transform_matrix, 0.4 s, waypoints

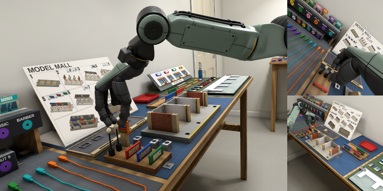R 738 158 104, 1 -1 -100, 94 -33 2, 20, tips 19 37 148, 31 76 150, 9 76 150, -13 48 79. Base. Camera 523 670 281, 24 -95 -21, -97 -23 -10
matrix: 0.334 0.942 0.015 0.738 0.942 -0.334 -0.009 0.158 -0.004 0.017 -1.000 0.104; gripper: 0.020; thumb: 0.019 0.037 0.148; index: 0.031 0.076 0.150; middle: 0.009 0.076 0.150; ring: -0.013 0.048 0.079
base: 0.000 0.000 0.000

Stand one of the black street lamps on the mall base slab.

matrix: 0.342 0.939 0.017 0.738 0.940 -0.342 -0.009 0.158 -0.002 0.019 -1.000 0.094; gripper: 0.018; thumb: 0.019 0.039 0.148; index: 0.031 0.076 0.149; middle: 0.009 0.074 0.150; ring: -0.013 0.049 0.079
